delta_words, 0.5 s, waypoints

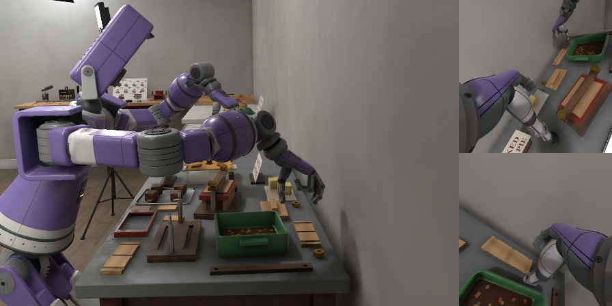R 173 368 1170, 0 100 0, 100 0 -1, 67, tips 15 6 124, 24 88 126, 6 88 125, -10 41 66. L -18 242 1601, 0 100 0, -85 0 53, 96, tips 15 12 123, 24 -105 124, 6 -106 125, -10 -40 66. Base. Camera 490, -1 20 98, 100 3 0

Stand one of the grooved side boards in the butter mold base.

R right 26 down 66 away 1 open 1t500500500i500500500m500500500r500500501 L right 0t500500500i499500500m500500500r500500500
